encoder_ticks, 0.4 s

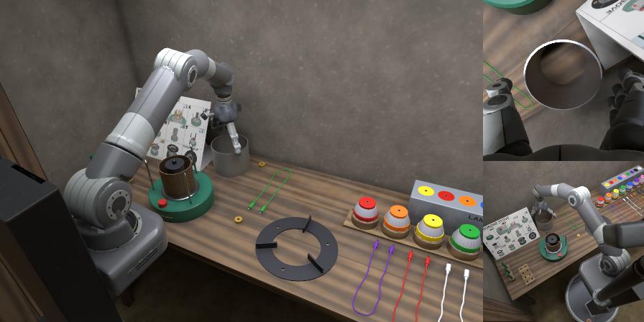R joints -5 59 16 64 -34 69 -54, 743 167 938, 0 0 -100, 55 83 0, 152, tips 0 -106 167, 30 104 170, 0 104 170, -30 104 170. Torso joints 834. Base. Camera -260 -678 1764, 64 50 -58, 57 -82 -8
1986,2720,2225,2778,1656,2831,1439,152,0,-106,167,30,104,170,0,104,170,-30,104,170,834,0,0,2048

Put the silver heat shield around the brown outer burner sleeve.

1985,2742,2223,2778,1660,2804,1450,147,0,-86,176,30,83,178,0,83,178,-30,83,178,834,0,0,2048
